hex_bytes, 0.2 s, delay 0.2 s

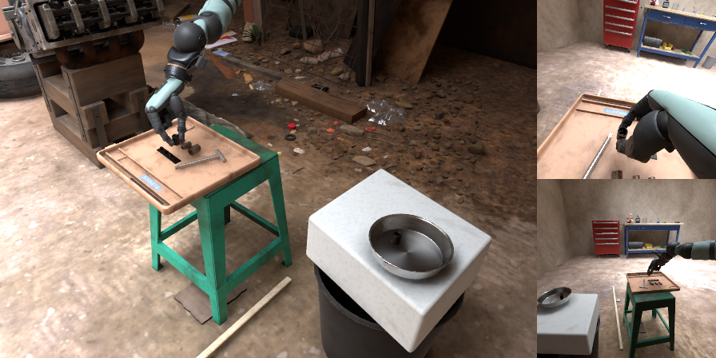R -219 527 870, 25 91 -33, -84 3 -55, 4, tips 14 32 124, 21 58 126, 5 44 66, -11 40 59, -27 38 53. Base. Camera 996, 0 59 80, 100 0 0

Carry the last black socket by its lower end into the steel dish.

9E571F8ED86E80178FFFF80280E7F9800800800800800800800800800800800800800800800
